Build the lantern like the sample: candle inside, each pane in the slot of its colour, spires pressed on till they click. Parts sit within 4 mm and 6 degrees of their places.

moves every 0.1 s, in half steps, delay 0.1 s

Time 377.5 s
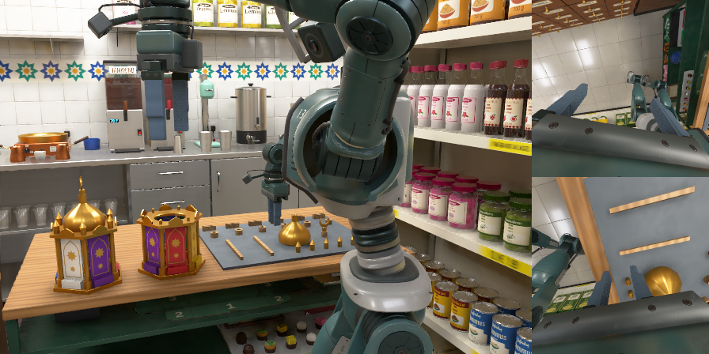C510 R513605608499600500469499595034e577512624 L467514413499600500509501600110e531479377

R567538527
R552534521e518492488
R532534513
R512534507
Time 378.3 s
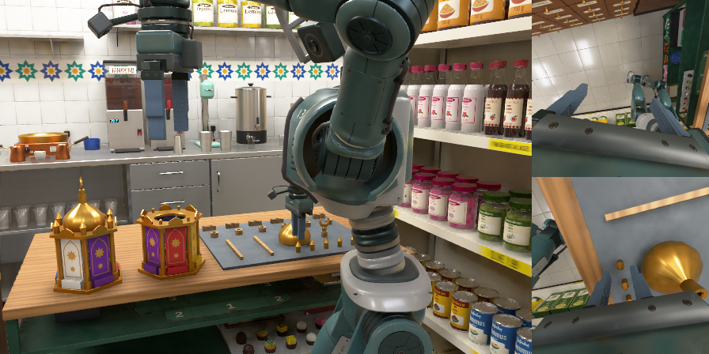C510 R530618615499600500469500595034e582509621 L467514413499600500509501600110e530479377

R500510500
R498522499501500498500
R498528499
R500528500
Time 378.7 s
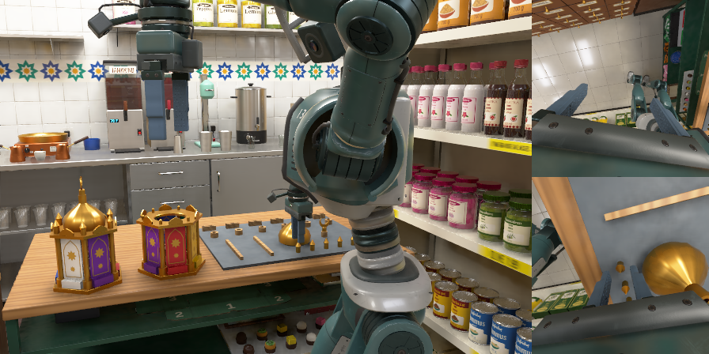C510 R530622615500600500469500595034e580510623 L467514413499600500509501600110e531479377

R502528501
R500526500
R500520500
R500514500
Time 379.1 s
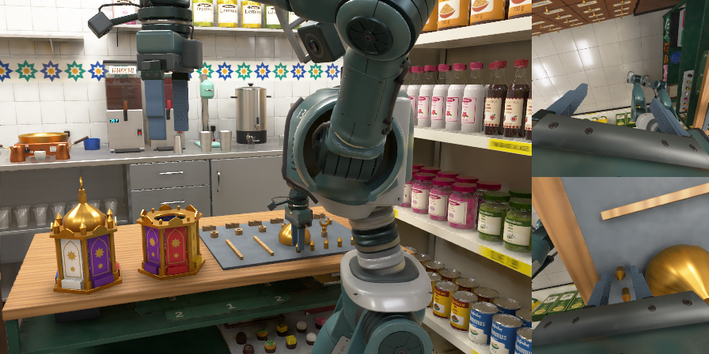C510 R530628615500600500469500595034e575513625 L467514413499600500509501600110e531479377

R500508500
hold
hold
R500500500500500500466
hold
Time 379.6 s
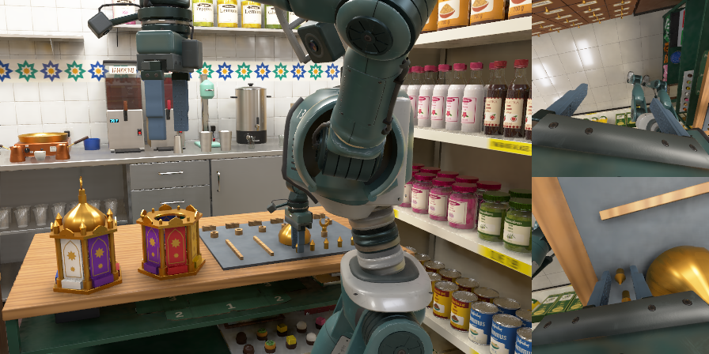C510 R530629615500600500469500595034e574514626 L467514413499600500509501600110e531479377

hold
hold
hold
hold
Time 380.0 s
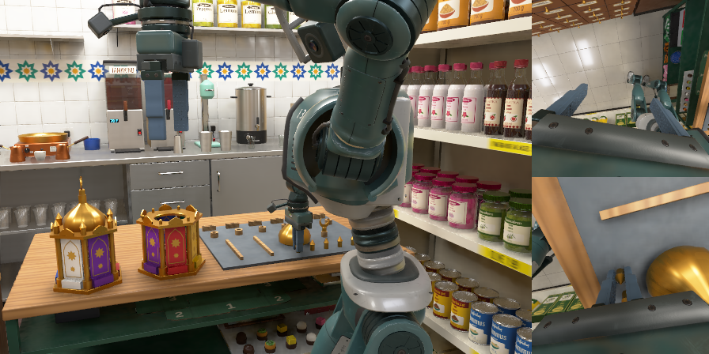C510 R530629615500600500469500595016e574514626 L467514413499600500509501600110e531479377

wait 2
R498474499
R494448500e538478481
R477442497
R457444495
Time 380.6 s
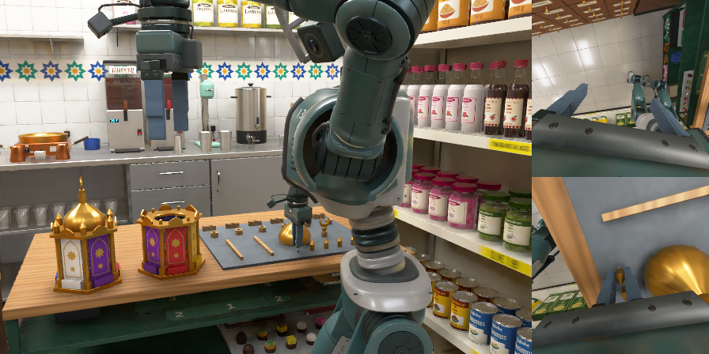C510 R529622615500600501469500595016e579511623 L467514413499600500509501600110e530479377

R435446495
R419448493
R411450492500498500500
R408450493
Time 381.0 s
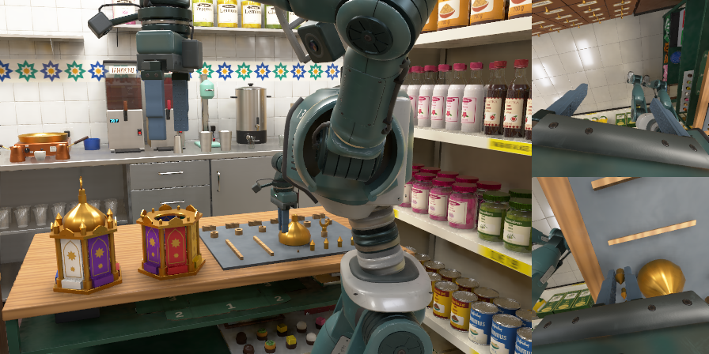C510 R513609613500600500469500595016e574514626 L467514413499600500509501600110e531479377

R406454492
R404456492500498500500
R404458492
R404458492502498501500
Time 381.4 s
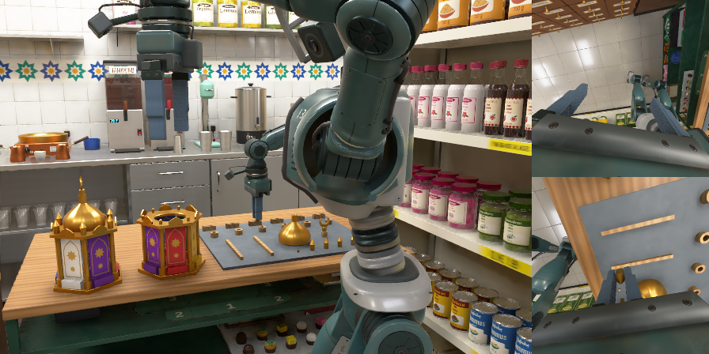C510 R495600612501600500467500595016e563520630 L467514413499600500509501600110e531479377

R404458492502496501500
R404460492
R403462494499498502500
R402462493499498502500e412516493
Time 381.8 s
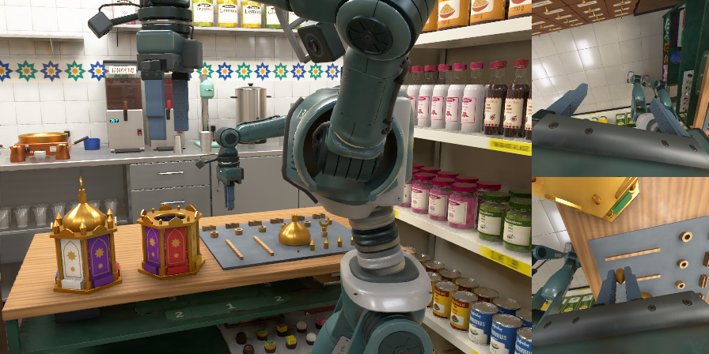C510 R471590610501600501466500594016e540528632 L467514413499600500509501600110e531479377

R402464491500496500500e405504485
R402464491e403502478
R402468493502498501500e406506471
R400470492
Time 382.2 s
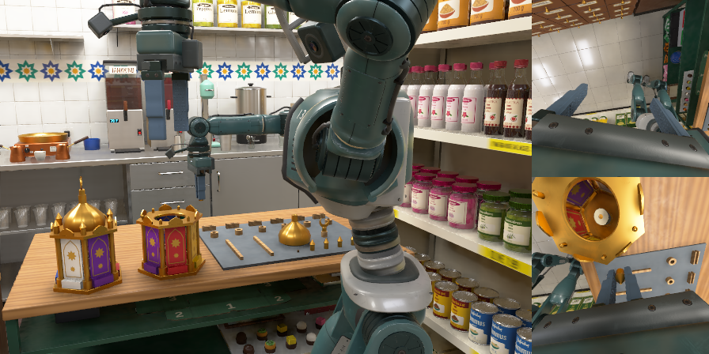C510 R452582608501600500464500593016e524529629 L467514413499600500509501600110e531480378

R400478492502498501500
R402484491
R414496494501498503500
R431510496
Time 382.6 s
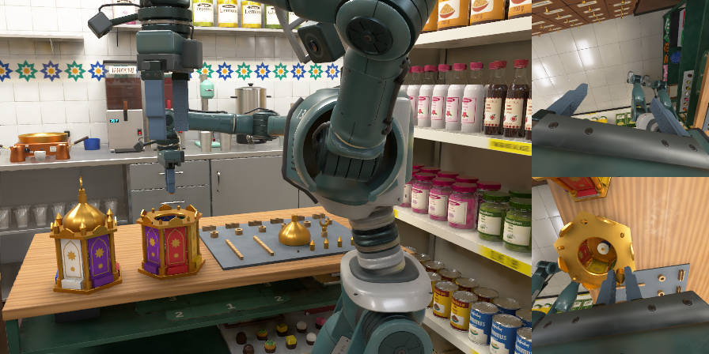C510 R430577606501600501463500593016e503529619 L467514413499600499509501600110e531479377

R453524498
R474532500
R488524502
hold
